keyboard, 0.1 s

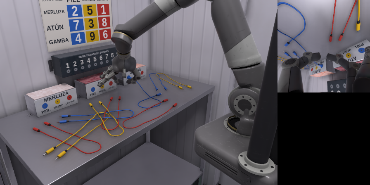R -77 381 1045, -4 90 43, -100 -5 1, 16, tips 0 -21 158, 30 124 157, 0 18 160, -30 123 159. Base. Camera 475, -1 39 92, 100 2 0

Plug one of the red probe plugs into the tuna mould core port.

> a10 f9 s3
